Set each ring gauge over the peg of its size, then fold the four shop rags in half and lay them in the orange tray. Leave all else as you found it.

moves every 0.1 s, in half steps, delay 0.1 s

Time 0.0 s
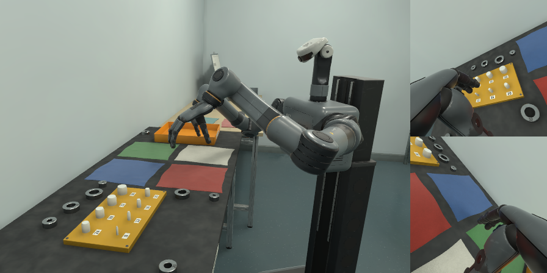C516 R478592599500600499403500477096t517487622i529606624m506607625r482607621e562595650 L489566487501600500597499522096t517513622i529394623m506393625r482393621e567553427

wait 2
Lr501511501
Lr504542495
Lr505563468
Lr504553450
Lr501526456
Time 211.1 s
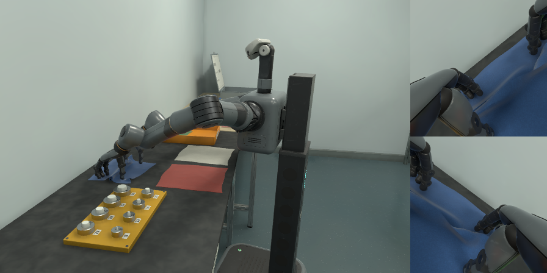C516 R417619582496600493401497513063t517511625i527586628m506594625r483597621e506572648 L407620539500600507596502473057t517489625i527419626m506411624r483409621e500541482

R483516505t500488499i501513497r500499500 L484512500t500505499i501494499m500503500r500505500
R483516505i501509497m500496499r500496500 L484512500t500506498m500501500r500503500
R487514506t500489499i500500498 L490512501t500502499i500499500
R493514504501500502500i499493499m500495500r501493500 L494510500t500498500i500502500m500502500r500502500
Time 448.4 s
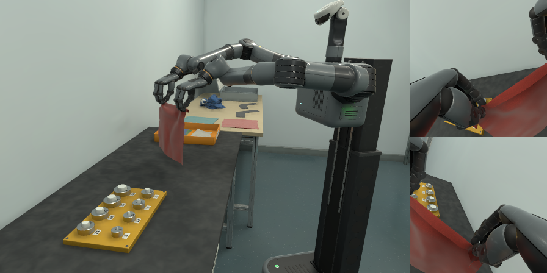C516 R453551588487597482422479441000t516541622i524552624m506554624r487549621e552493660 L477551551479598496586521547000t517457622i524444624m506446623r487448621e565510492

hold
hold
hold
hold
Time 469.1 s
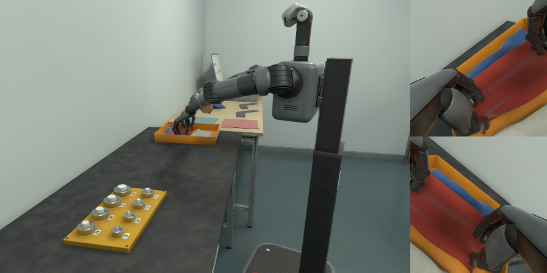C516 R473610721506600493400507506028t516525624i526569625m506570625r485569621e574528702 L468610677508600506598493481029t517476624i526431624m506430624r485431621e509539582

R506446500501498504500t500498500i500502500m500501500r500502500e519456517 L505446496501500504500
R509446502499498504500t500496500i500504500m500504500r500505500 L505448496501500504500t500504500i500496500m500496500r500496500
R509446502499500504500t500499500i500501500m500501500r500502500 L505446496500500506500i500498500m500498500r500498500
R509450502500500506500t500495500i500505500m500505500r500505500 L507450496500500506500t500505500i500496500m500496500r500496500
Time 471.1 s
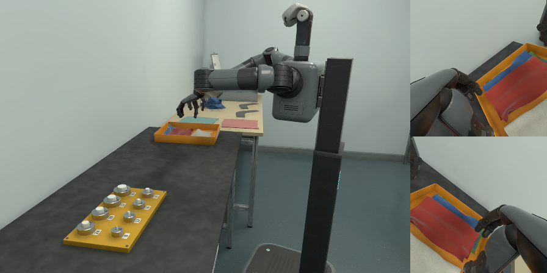C516 R488583717496600494401497512057t517510624i527584625m506584625r484584621e596503712 L478583665499600508597503476059t516491624i527416624m506415624r484416621e500524565

R541478482499508502500t500493500i501507500m500507500r499507500e547480506 L528478465499504504500t500507500i501493500m500493500r499493500
R543476482499506504500t500497500i500502500m500503500r500503500 L528478465499506502500t500502500i500498500m500498500r500498500e493482469
R542478480501506504500t500492500i501507500m500508500r499508500 L528478465501506502500t500507500i501493500m500493500r499493500e493482467
R540478481501506502500t500497500i500503500m500503500r500503500 L528478465501504502500t500503500i500498500m500498500r500498500e497482466
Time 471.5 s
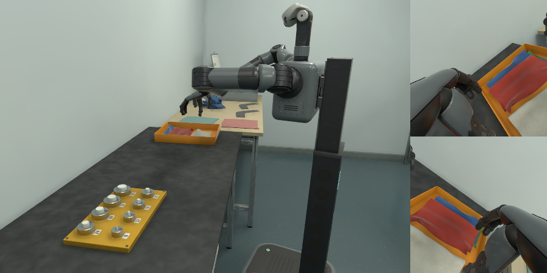C516 R497578713493600495402494517068t517504624i527589625m506590625r484590621e607499714 L484578658496600509596506472069t516496624i527410625m506410624r484410621e498522557

R541478482499506502500t500492500i501508500m500508500r499507500 L528478465501504502500t501508500i501493500m500493500r499493500
R541478482499506502500t500497500i500504500m500503500r500503500 L526478466501504502500t501503500i500498500m500498500r500498500
R541480482501506502500t500492499i501508500m500508499r499508500 L528480465499504502500t500507500i501493500m500493500r499493500
R541480482501508502500t500496500i500504500m500504499r500504500 L528478465499506502500t500503500i500497500m500497500r500497500
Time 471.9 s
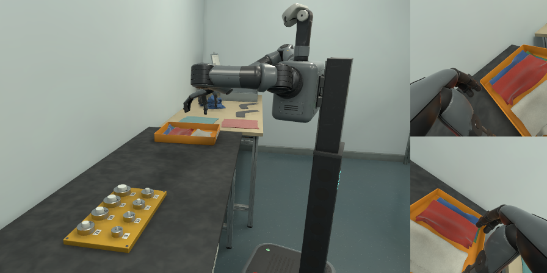C516 R506573709490599495403492522083t516497624i528597625m506596625r483596621e618498714 L490573650494599510595508470082t517503624i528405625m506404624r483404621e497519549

R539482483501508502500t500492498i501506499m500509499r499509500 L524478468501506502500t500507499i501493500m500492500r499493500
R535482484501506502500t500497500i500501500m500503500r500503500 L523480471501504502500t500502499i500498500m500497500r500497500
R525486487t501495498i501505498m500506500r499506500 L518486476t500506498i501494499m500493500r499494500
R518490491500502500500 L512492484500502500500m500495500r500495500
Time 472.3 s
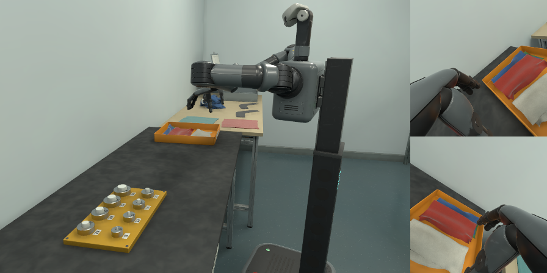C516 R514569705488599497404489527096t516490623i529603625m506604624r482604621e628498714 L495569643493599510594510466094t517508623i529399625m506398625r482398621e498517542

hold
Rt500499500 L501500498r500498500
R500500500 L500500500498500501500
hold
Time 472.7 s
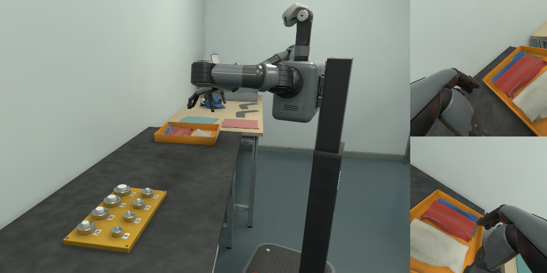C516 R515568705488599497405490528096t517487622i529602625m506607624r482607621e631498713 L496568642493599510593510465096t516512622i529396624m506393625r482393621e498516540

hold
hold
hold
hold
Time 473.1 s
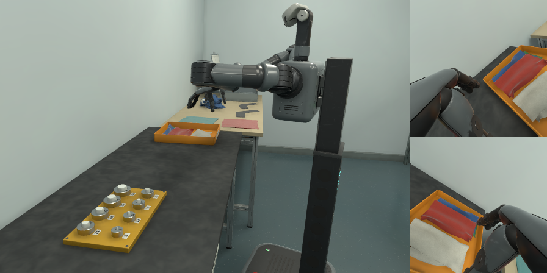C516 R515568705488599497405490528096t517487622i529602625m506607624r482607621e631498713 L496568642493599510593510465096t516512622i529395624m506393625r482393621e498516540

hold
hold
hold
hold
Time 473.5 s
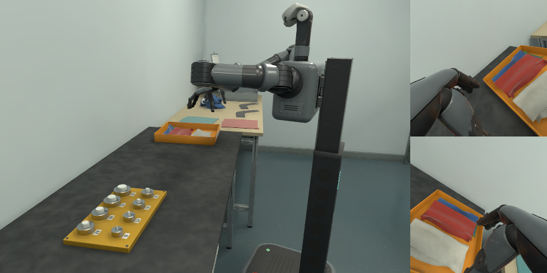C516 R515568705488599497405490528096t517487622i529602625m506607624r482607621e631498713 L496568642493599510593510465096t516512622i529395624m506393625r482393621e498516540

hold
hold
hold
hold
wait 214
done
